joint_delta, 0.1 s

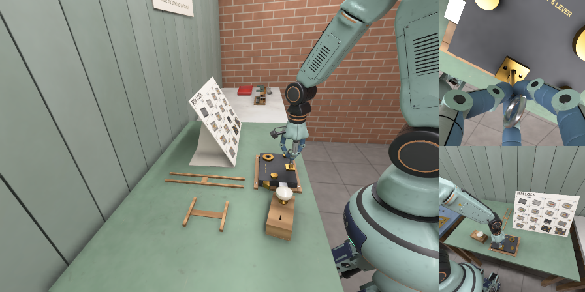R joints 37 7 137 8 31 45, 239 -194 96, -1 -1 -100, 3 -100 1, 2, tips 0 -8 146, 9 5 146, -8 4 146. Torso joints 274. Base. Camera 355 498 524, 21 -85 -49, -98 -21 -6

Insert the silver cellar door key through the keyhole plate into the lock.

R497500500497499505498t500508496i489494494m511495493
